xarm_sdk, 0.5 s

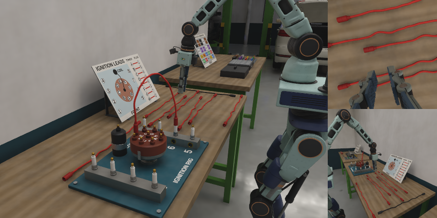R 529 97 973, 11 1 -99, 4 -100 -1, 24. Base. Camera 98 1234 1328, 39 -85 -36, -91 -42 0
arm.set_servo_cartesian([529.1, 96.6, 973.1, -179.7, -6.3, 2.5])
arm.set_gripper_position(146)
base.move(0.0, 0.0, 0.0)

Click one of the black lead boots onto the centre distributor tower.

arm.set_servo_cartesian([546.4, 35.2, 952.1, -179.6, -12.0, -16.0])
base.move(0.1, 0.0, 0.0)
